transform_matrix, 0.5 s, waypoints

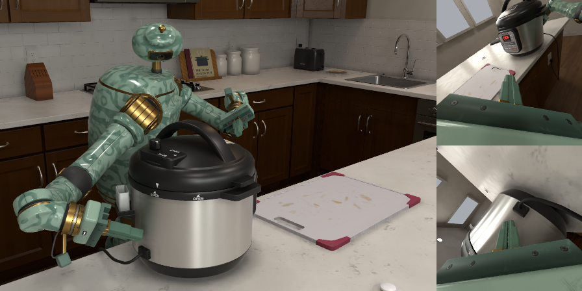R 188 -731 1016, 89 28 -35, -45 50 -74, 0. L 380 -134 1090, 7 -96 -28, -83 10 -55, 0. Camera 427 -1645 1492, -7 96 -28, 100 8 1
right matrix: 0.031 -0.449 0.893 0.188 -0.821 0.498 0.279 -0.731 -0.570 -0.742 -0.353 1.016; gripper: 0.000
left matrix: -0.554 -0.829 0.075 0.380 -0.273 0.096 -0.957 -0.134 0.787 -0.550 -0.279 1.090; gripper: 0.000

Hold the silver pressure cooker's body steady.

right matrix: 0.044 -0.458 0.888 0.197 -0.824 0.486 0.292 -0.731 -0.565 -0.744 -0.356 1.005; gripper: 0.005
left matrix: -0.553 -0.830 0.076 0.380 -0.274 0.095 -0.957 -0.134 0.787 -0.550 -0.280 1.090
